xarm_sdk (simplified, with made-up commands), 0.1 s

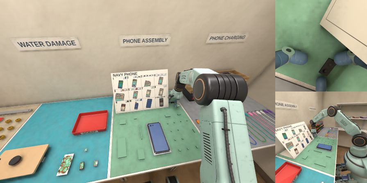R 541 -186 2, 0 1 -100, 100 -3 0, 45, tips 0 -31 133, 26 15 132, -26 15 133. Base. Camera 64 196 576, 76 -12 -64, -16 -99 0
arm.set_servo_cartesian([541.1, -186.4, 1.7, -179.8, -0.3, 88.2])
arm.set_gripper_position(268)
arm.move_thumb(0.0, -30.8, 132.7)
arm.move_index(26.3, 15.0, 132.2)
arm.move_middle(-26.2, 14.9, 132.6)
base.move(0.0, 0.0, 0.0)

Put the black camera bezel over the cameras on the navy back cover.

arm.set_servo_cartesian([541.1, -186.4, -1.3, -179.7, -0.3, 88.3])
arm.set_gripper_position(273)
arm.move_thumb(0.0, -31.7, 132.6)
arm.move_index(25.7, 15.4, 132.7)
arm.move_middle(-26.5, 15.3, 133.4)
base.move(-0.1, 0.1, 0.0)
